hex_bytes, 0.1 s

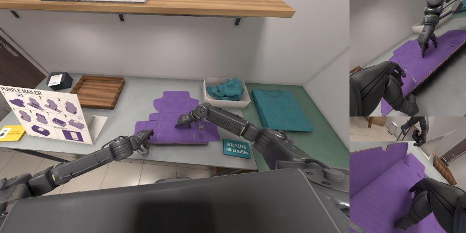R 51 650 335, 1 100 1, -100 1 4, 51, tips 10 -3 104, 9 85 105, 5 37 61, -8 34 55, -17 33 49. L -123 591 223, 24 97 0, -20 4 -98, 30, tips 13 -10 91, 13 -69 92, 5 -36 62, -8 -34 56, -18 -33 50. Base. Head -6 57. Camera 663, 0 84 54, 100 0 0

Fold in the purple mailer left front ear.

80080080080080080062780080080080080080080080080080080080080080080075A8218A17EF8497F7A00800800800800800800800800800800800800800800800800800800800800
